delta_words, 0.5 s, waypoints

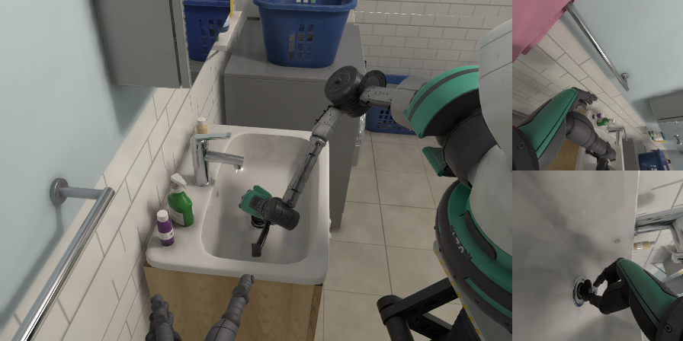R 11 850 862, 23 78 58, -84 -14 53, 5, tips 17 33 124, 17 61 125, 6 46 63, -10 43 56, -22 42 50. L -65 451 313, -2 4 100, 93 -36 3, 96, tips 15 12 123, 21 -106 124, 4 -106 125, -13 -107 122, -28 -104 102. Camera 878, 0 63 78, 100 0 0

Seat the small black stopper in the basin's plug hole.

R right 1 down 21 near 1 close 5t502520493i502480492m500499501r500500500l500500500 L right 0
